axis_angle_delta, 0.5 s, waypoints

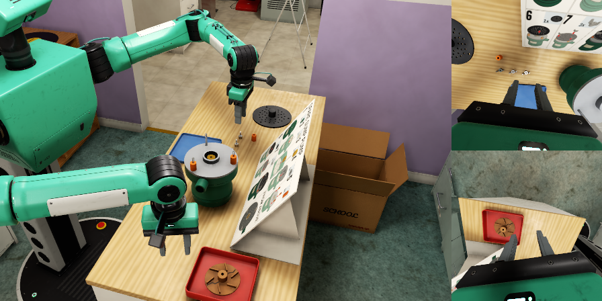R 687 -215 179, 1 0 -100, -86 -50 -1, 42. L 592 335 171, 0 0 -100, 9 -100 0, 36. Base. Camera 1014 -631 873, -34 70 -63, 89 45 1

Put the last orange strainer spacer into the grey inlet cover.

right position: 0.0 0.0 0.0
left position: 0.8 11.0 -11.3; rotation: 0.01 0.03 -1.00 6.3
base: 0.0 0.0 0.0
